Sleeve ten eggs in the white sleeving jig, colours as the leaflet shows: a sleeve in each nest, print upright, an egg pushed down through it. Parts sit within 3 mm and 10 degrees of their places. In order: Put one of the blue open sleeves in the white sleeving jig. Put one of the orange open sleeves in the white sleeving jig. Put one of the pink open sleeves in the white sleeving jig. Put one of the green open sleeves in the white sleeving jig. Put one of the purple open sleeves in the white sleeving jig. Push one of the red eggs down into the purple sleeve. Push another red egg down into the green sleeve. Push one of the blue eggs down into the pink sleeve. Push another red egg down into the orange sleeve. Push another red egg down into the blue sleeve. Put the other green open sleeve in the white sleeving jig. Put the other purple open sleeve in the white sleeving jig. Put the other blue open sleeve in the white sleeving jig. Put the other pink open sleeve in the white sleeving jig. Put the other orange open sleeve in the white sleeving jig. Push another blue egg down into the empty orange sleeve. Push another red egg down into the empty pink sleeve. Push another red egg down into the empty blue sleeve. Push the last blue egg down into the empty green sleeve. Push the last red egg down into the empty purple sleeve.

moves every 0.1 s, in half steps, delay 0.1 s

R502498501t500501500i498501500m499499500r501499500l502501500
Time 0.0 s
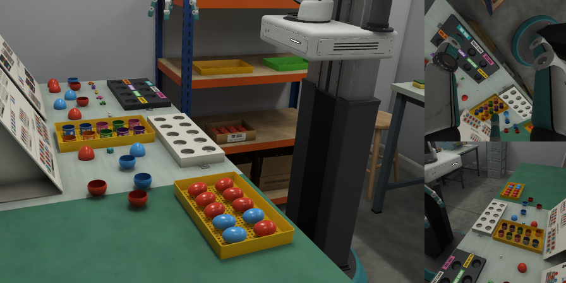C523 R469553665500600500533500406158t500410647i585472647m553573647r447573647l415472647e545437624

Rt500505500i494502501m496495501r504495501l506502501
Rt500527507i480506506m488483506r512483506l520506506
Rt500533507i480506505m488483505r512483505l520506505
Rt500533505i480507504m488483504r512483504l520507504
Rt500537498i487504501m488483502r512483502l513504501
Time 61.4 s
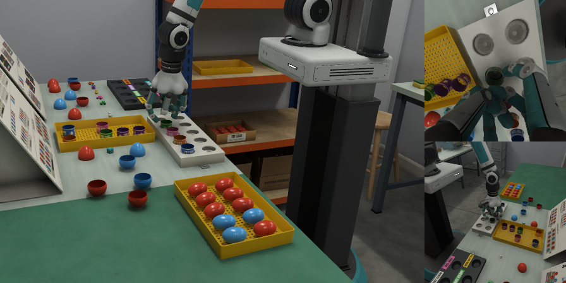C523 R470615568493599508565511424020t500529598i531490647m505488615r494489615l469490647e525467585

R465486491496466492500
R465492491497466495500
R465494491497466495500
R463496490496466494500
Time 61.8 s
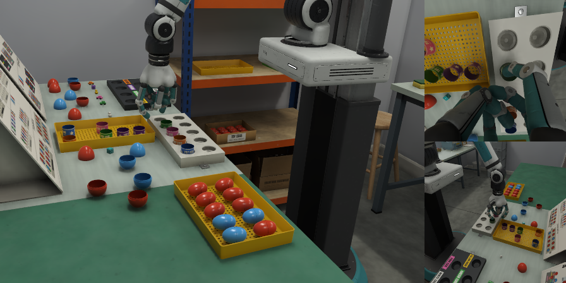C523 R463611566496600504582505443020t500529598i531490647m505488615r494489615l469490647e523468586

R463500490495468496500
R465508491495470496500
R471516493495474496500
R484512497496484499500
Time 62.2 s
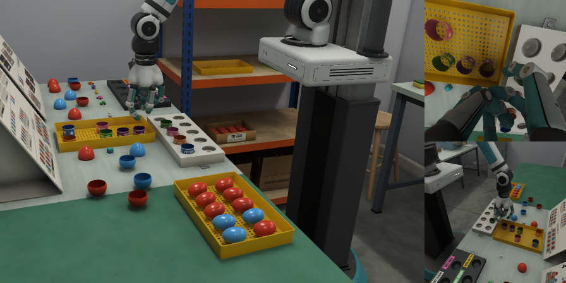C523 R454612563500600501593501464020t500529598i531490647m505488615r494489615l469490647e517472586

hold
hold
hold
R501510503
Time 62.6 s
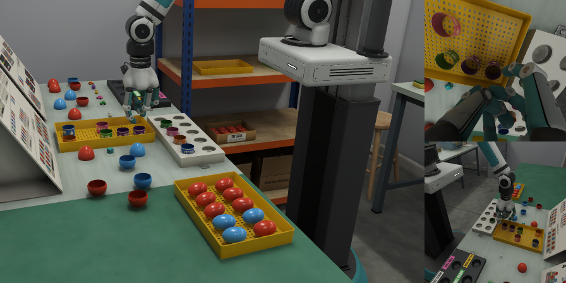C523 R452614562500600499596500471020t500529598i531490647m505488615r494489615l469490647e515474586

R501524503502500501500
R499530502
R499532502
R501528503
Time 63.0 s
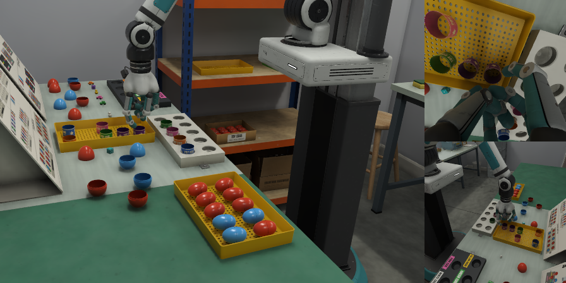C523 R452618562500600500596500471020t500529598i531490647m505488615r494489615l469490647e513477585

R503522503
R501514503
R501508503
hold
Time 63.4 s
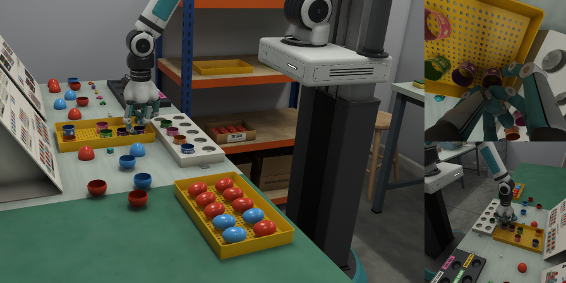C523 R452623562500600500596500471020t500529598i531490647m505488615r494489615l469490647e511480584

hold
hold
Ri490503500l510503500
hold
hold
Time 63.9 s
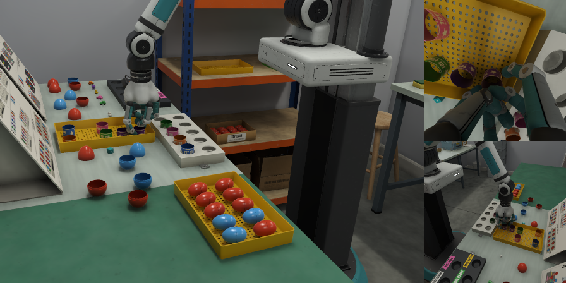C523 R452624563500600500596500471020t500529598i528491647m505488615r494489615l472491647e510480584

hold
Ri493502498l506502498
Ri491503497l509502497
Ri488503496l511502495
Ri487502495l513502494
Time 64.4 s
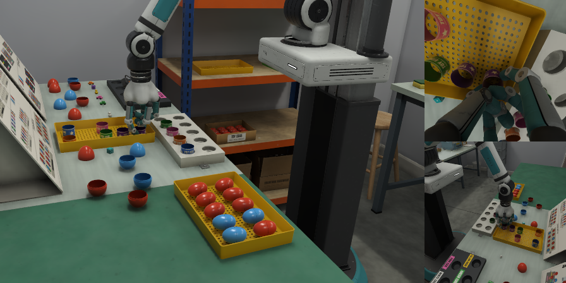C523 R452624563500600500596500471020t500529598i524494648m505488615r494489615l476493648e511480584

Ri485501493l515501493
Ri484500492l516501492
hold
hold
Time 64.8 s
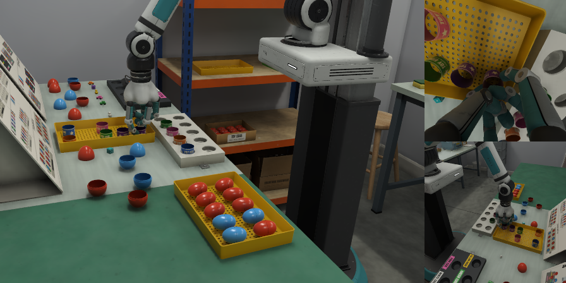C523 R452624563500600500596500471020t500529598i523494647m505488615r494489615l477494647e510480584

R501484503
R501466503
R501448503
R503440505499502502500
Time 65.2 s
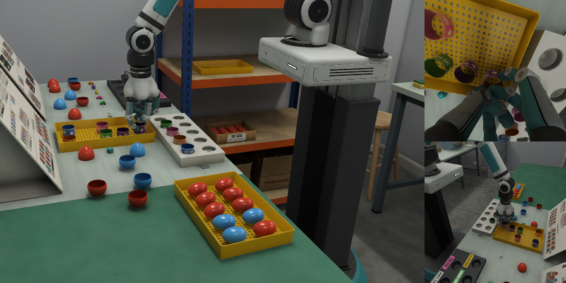C523 R452619563500600500596500471020t500529598i523494647m505488615r494489615l477494647e512478584

R516444522504510506500
R529456541509520511500
R536474552510526516500
R537490554509526518500
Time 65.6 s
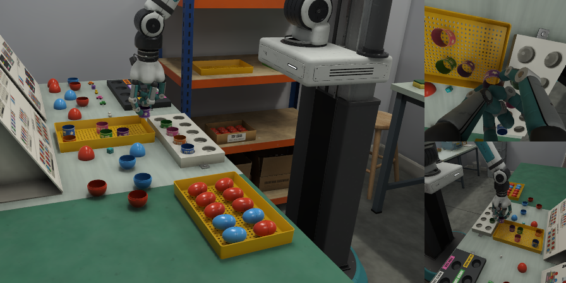C523 R456609568494600505592507461020t500529598i523494647m505488615r494489615l477494647e520469588

R536502552509524518500
R535508549510522516500
R529514545508520513500
R524520537505516512500
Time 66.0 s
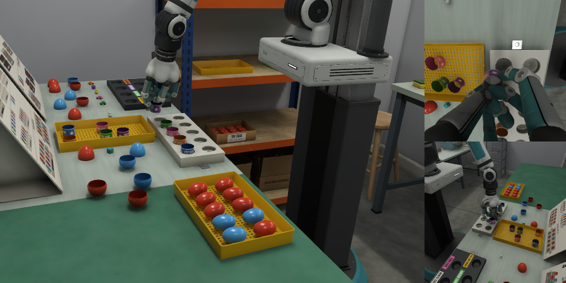C523 R463610579483598513582521447020t500529598i523494647m505488615r494489615l477494647e527464590

R516526522502510507500
R508526509501504503500
R501516503
R501504503
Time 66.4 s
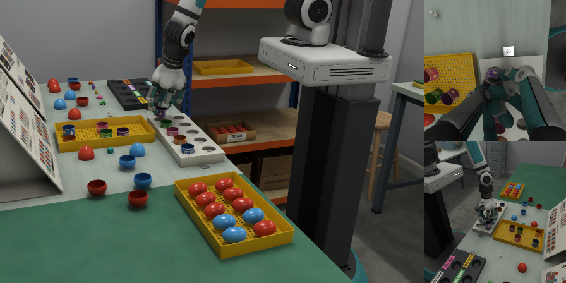C523 R466615583480597515578525442020t500529598i523494647m505488615r494489615l477494647e525465590

hold
hold
R501508503
R504518501501500503500
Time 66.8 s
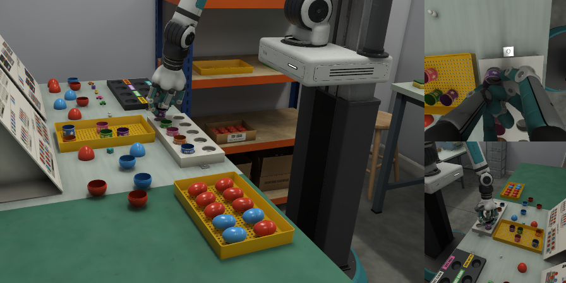C523 R466615583480597516578526442020t500529598i523494647m505488615r494489615l477494647e525465590

R507514498
R508506496
R504502499498500499500
R501502503495500496500
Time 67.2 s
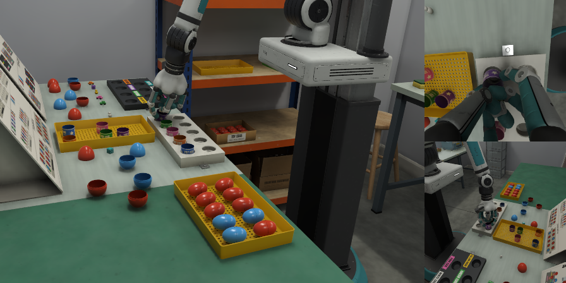C523 R467618583479596516577527443020t500529598i523493647m505488615r494489615l477493647e523467589

R498502506493500489500
R497500510488500484500
R496500507485500481500
R493500508483500480500i498500499l503500499
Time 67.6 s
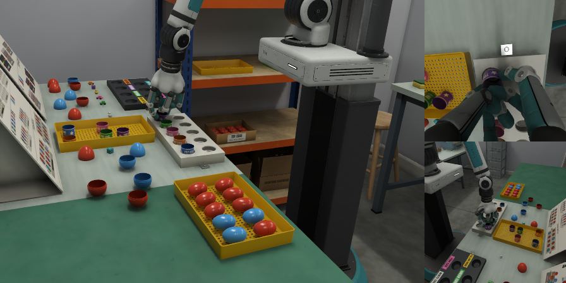C523 R466619583487599510579516441020t500529598i523493647m505488615r494489615l477493647e522467591

R491502508484500478500i497500499l505500499
R494504506488500486500i495500498l507500498
R497504503i493501498l510500497
Ri490501497l512501496
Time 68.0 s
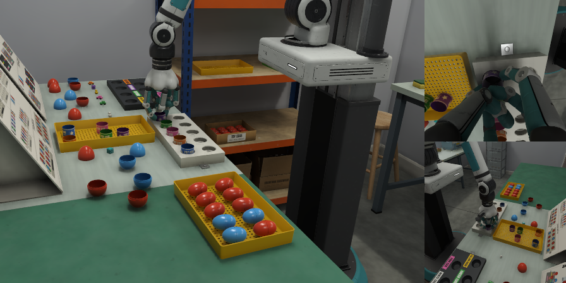C523 R465620584500600500580500440020t500529598i524493647m505488615r494489615l476493648e517470595

Ri488501496l514501495
hold
hold
Ri507498500l493498500
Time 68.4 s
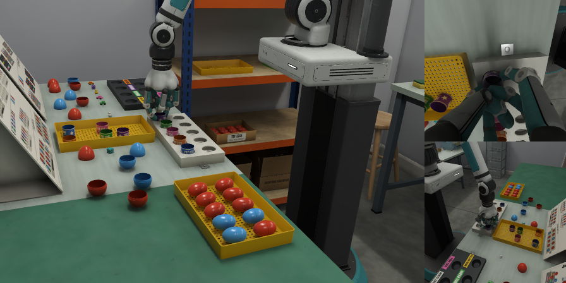C523 R465620584499600500580501440020t500529598i524493648m505488615r494489615l477493648e517470595

Ri509497500l491497500
Ri508497499l492497499
Ri507498500l493497500
Ri501499500l498499500
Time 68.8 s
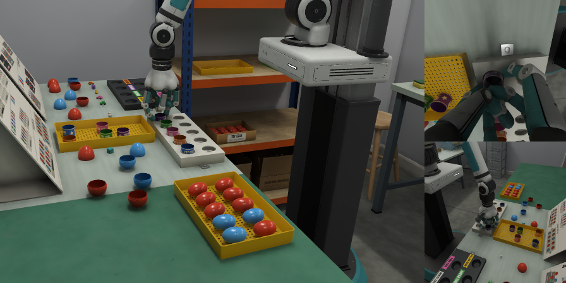C523 R465620584499600500580501440020t500529598i531490647m505488615r494489615l470490647e517470595

Ri499500500
Ri498500499l501500499
hold
hold
R503482499
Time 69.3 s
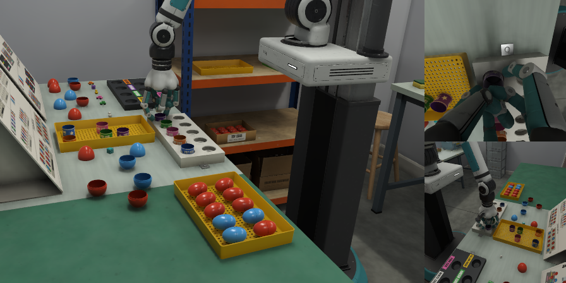C523 R465620584499600500580501440020t500529598i531490647m505488615r494489615l469490647e517470595

R507468492
R517464472
R527468450501498498500
R534476427499496497500
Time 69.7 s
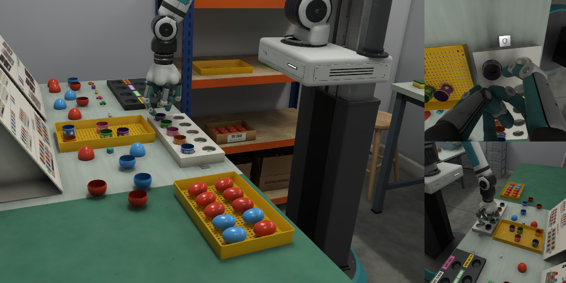C523 R467614580499600500580501440020t500529598i531490647m505488615r494489615l469490646e521467594

R542486415
R546492410499498497500
R546494410497496495500
R544496409
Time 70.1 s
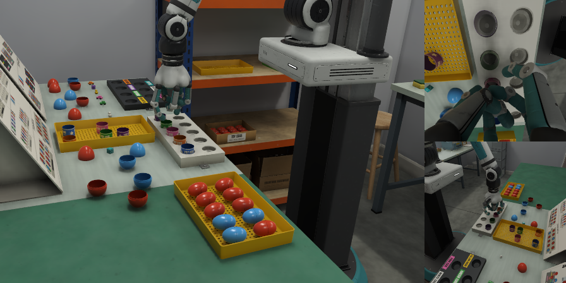C523 R476611561501600500582499442020t500529598i531490647m505488615r494489615l469490646e527465587

R544498409497496497500
R546498410497496497500
R546498412497496497500
R544498411495496496500
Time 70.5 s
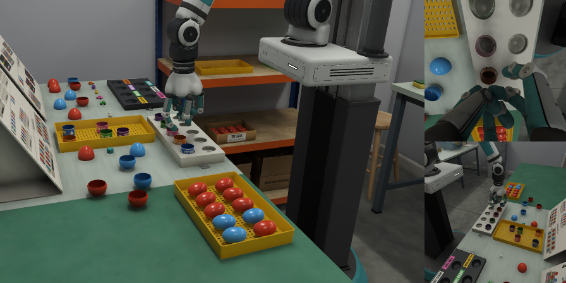C523 R486611540503600499583497445020t500529598i531490647m505488615r494489615l469490646e531465577

R544498409495496496500
R544496409497496497500
R546496410497496495500
R546498410497496495500
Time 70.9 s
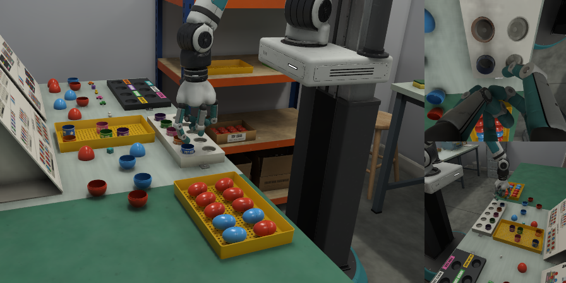C523 R496611520506600498585494447020t500529598i531490647m505488615r494489615l469490647e535468568

R544498411497496497500
R544496411495496496500
R546498410495496496500
R546500410497496497500
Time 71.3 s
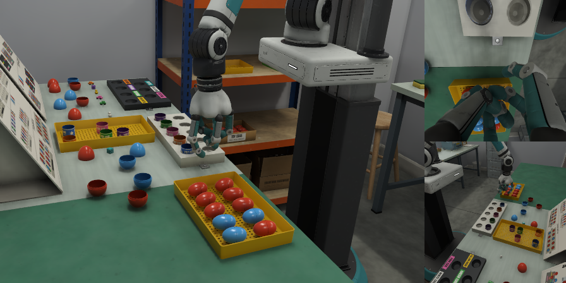C523 R505611500509600496586491450020t500529598i531490647m505488615r494489615l469490647e539471559

R546500412
R542502417496498499500
R537506426496498499500
R529512442497498497500
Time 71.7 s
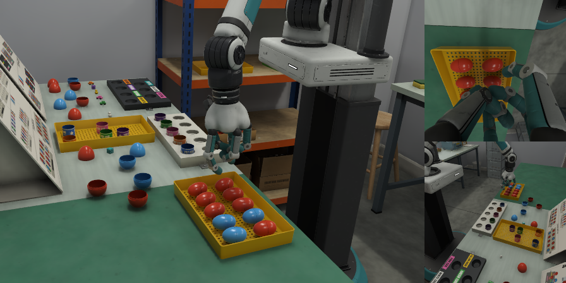C523 R515612480510599495587489452020t500529598i531490647m505488615r494489615l469490646e543477549

R522516459
R511510480
hold
hold
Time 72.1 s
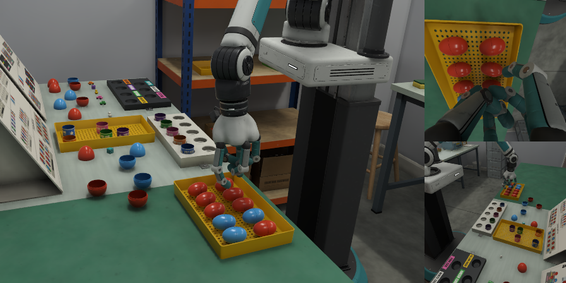C523 R519615472511599495587488453020t500529598i531490647m505488615r494489615l469490647e544483544

R501498503
R501500503500498500500
R501510503500496500500
R503520505499496502500
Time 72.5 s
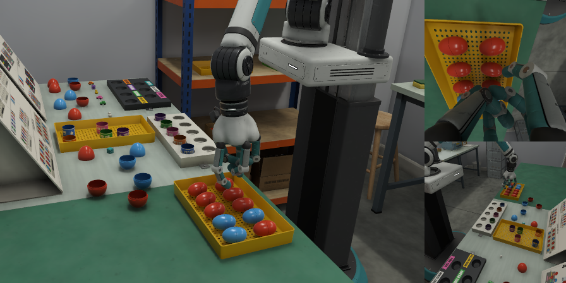C523 R519615472511599495588487454020t500529598i531490647m505488615r494489615l469490647e544483544

R503528505
R503532505500498500500
R501530503498498499500
R499522502
